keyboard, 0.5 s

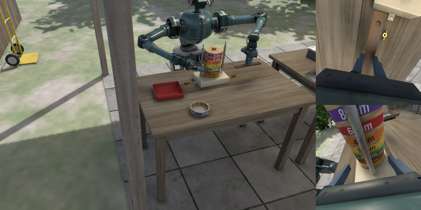R 299 882 1694, 87 42 26, 28 2 -96, 110. L 671 882 1731, 0 100 0, -27 0 96, 27. Base. Camera 1014, -1 59 81, 100 2 0

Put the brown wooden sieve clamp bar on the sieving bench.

L> d2 f100 w1 x27
